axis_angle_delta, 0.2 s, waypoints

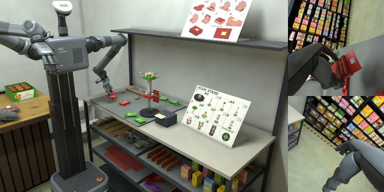R 524 -303 521, 0 0 -100, 100 0 0, 96, tips 17 -13 122, 29 106 123, 6 107 125, -18 107 121. L 40 368 105, 53 30 -80, -71 68 -21, 34, tips 16 -9 123, 26 -76 125, 6 -44 69, -13 -41 61. Base. Camera 1685 -734 806, -69 63 -35, 67 74 -1

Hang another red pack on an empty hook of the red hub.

right position: 0.1 -0.1 0.0
left position: 0.5 2.1 1.4; rotation: 0.01 0.03 -1.00 18.3; gripper: 1.9; thumb: 0.2 -1.1 0.0; index: -0.1 1.0 -0.2; middle: 0.0 0.0 -0.2; ring: 0.0 0.0 -0.2
base: 0.0 0.0 0.0
